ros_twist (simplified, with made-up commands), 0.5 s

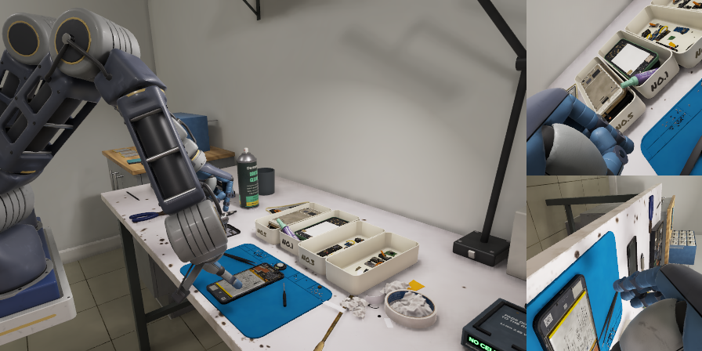R 552 -366 51, 57 5 -82, -5 100 3, 81, tips 12 -10 103, 18 89 104, 3 90 105, -10 90 102. L 644 -216 122, 0 -17 -99, -100 5 0, 0, tips 18 -37 68, 15 -40 105, 5 -36 63, -8 -34 55. Camera 273 -933 418, 54 80 -27, 82 -57 -5

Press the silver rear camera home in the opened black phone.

right_twist: {linear: {x: -0.109, y: -0.094, z: 0.112}, angular: {x: 0.00, y: 0.00, z: 0.00}}
right_gripper: {position: 0.080}
right_thumb: {thumb_x: 0.000, thumb_y: 0.000, thumb_z: 0.000}
right_index: {index_x: 0.000, index_y: 0.000, index_z: 0.000}
right_middle: {middle_x: 0.000, middle_y: 0.000, middle_z: 0.000}
right_ring: {ring_x: 0.000, ring_y: 0.000, ring_z: 0.000}
left_twist: {linear: {x: -0.008, y: 0.032, z: 0.011}, angular: {x: 0.00, y: 0.00, z: -0.02}}
left_gripper: {position: 0.000}
left_thumb: {thumb_x: 0.000, thumb_y: 0.000, thumb_z: 0.000}
left_index: {index_x: 0.000, index_y: 0.000, index_z: 0.000}
left_middle: {middle_x: 0.000, middle_y: 0.000, middle_z: 0.000}
left_ring: {ring_x: 0.000, ring_y: 0.000, ring_z: 0.000}
